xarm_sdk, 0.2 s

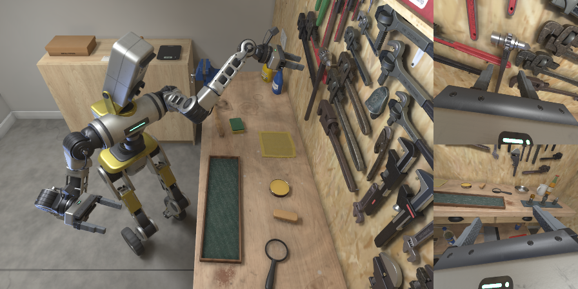R 378 -289 1071, 81 55 -21, 59 -73 36, 110. L 497 518 1351, 70 67 -26, 69 -72 0, 52. Camera 947 -368 1878, -49 49 -71, 71 71 0
right.set_servo_cartesian([377.8, -289.4, 1071.4, 120.0, -65.5, 96.6])
right.set_gripper_position(850)
left.set_servo_cartesian([497.4, 518.3, 1351.0, -179.7, -75.0, 43.6])
left.set_gripper_position(402)

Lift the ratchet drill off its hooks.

left.set_servo_cartesian([505.2, 526.1, 1348.0, -179.5, -75.0, 43.4])
